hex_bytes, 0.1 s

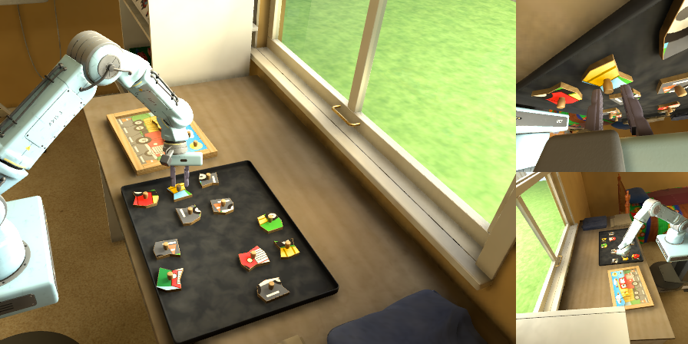R -175 887 1084, 4 91 -40, 100 0 9, 25. Base. Camera 1689, 4 61 79, 100 -7 0

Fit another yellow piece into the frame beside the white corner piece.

81080D820800800800A77800800800
